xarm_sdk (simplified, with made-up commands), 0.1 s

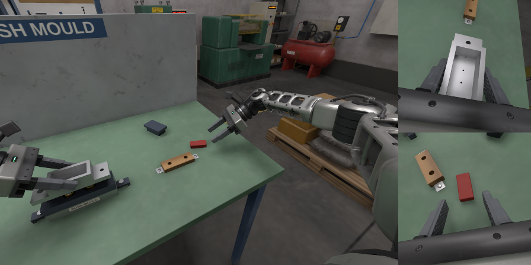R 547 -353 932, 29 72 -63, 93 -38 0, 58. L 523 85 981, -1 -77 -64, -100 1 1, 56. Base. Camera 117 -44 1317, 70 -41 -58, -50 -86 0
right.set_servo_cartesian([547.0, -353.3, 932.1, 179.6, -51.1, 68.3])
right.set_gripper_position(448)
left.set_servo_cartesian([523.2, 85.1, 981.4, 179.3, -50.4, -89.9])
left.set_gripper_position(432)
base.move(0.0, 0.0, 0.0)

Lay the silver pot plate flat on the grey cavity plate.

right.set_servo_cartesian([546.4, -353.3, 932.5, 179.5, -51.1, 68.3])
left.set_servo_cartesian([522.3, 85.6, 976.3, 179.4, -50.6, -90.0])
left.set_gripper_position(353)
base.move(-0.1, 0.1, 0.0)
